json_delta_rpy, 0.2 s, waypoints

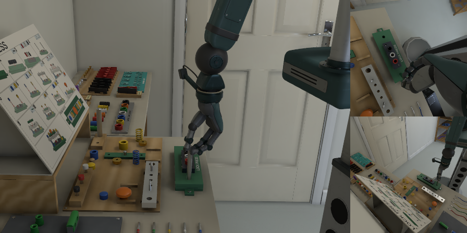R 94 450 106, -9 59 -80, 12 -79 -60, 6, tips 14 34 124, 25 58 125, 6 51 123. Base. Camera -768 759 558, 89 -27 -37, -28 -96 3

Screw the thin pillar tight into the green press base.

{"arm": {"position": {"x": 1.1, "y": 0.2, "z": -0.1}, "rotation": {"roll": 0.2, "pitch": 0.0, "yaw": 0.2}, "grip": 0.00, "thumb": {"thumb_x": 2.0, "thumb_y": 11.0, "thumb_z": -4.0}, "index": {"index_x": -2.0, "index_y": -4.0, "index_z": -2.0}, "middle": {"middle_x": 0.0, "middle_y": -1.0, "middle_z": -1.0}}, "base": {"forward": -0.1, "left": 0.0, "turn_left": 0.0}}
